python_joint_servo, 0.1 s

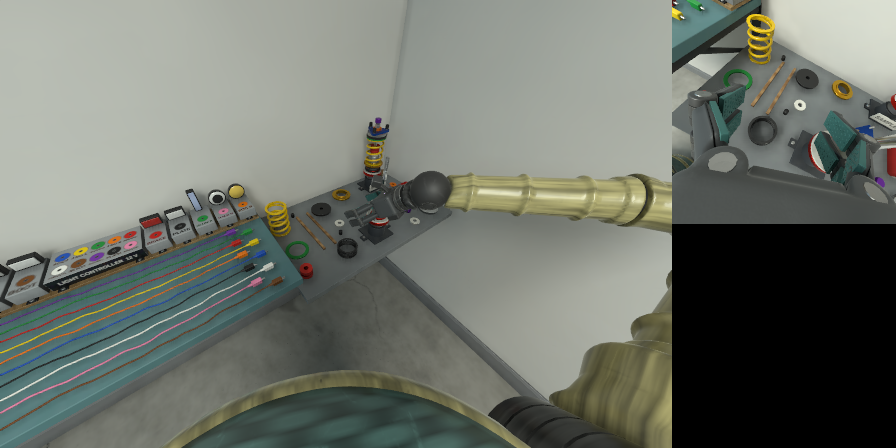R joints 121 71 59 135 67 38 38, 649 -195 912, 60 48 -64, 63 -78 1, 97. Torso joints 487. Base. Camera 132 -17 1342, 73 -14 -67, -19 -98 0
arm.servo_j([2.119, 1.242, 1.025, 2.362, 1.172, 0.660, 0.656])
arm.gripper.move(0.097)
torso.move(0.487)
base.move(0.000, 0.000, 0.000)

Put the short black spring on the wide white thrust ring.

arm.servo_j([2.073, 1.223, 0.992, 2.351, 1.167, 0.577, 0.580])
